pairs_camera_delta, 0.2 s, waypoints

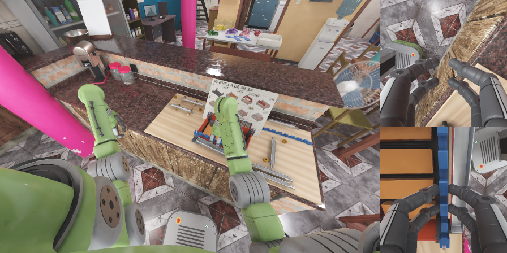R 149 76 716, 1 63 78, -49 68 -55, 10, tips 18 -13 146, 18 13 147, -18 13 146, -18 -13 146. L -385 34 692, 0 62 78, -7 -78 62, 13, tips 19 15 146, 18 -15 146, -18 -15 147, -18 15 146. Base. Camera 1673, 0 -63 -78

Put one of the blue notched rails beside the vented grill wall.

R: position x=+0 y=+1 z=+1 rotation rx=-0.1 ry=+0.0 rz=-0.1 grip=+5 thumb thumb_x=+0 thumb_y=-2 thumb_z=+0 index index_x=+0 index_y=+2 index_z=-1 middle middle_x=+0 middle_y=+2 middle_z=+0 ring ring_x=+0 ring_y=-1 ring_z=-1 | L: position x=+0 y=+0 z=+0 rotation rx=+0.0 ry=-0.1 rz=+0.1 grip=-1 thumb thumb_x=+0 thumb_y=+0 thumb_z=+0 index index_x=+0 index_y=+0 index_z=+1 middle middle_x=+0 middle_y=+1 middle_z=+0 ring ring_x=+0 ring_y=+0 ring_z=+0 | base forward=+0 left=+0 turn_left=+0.0
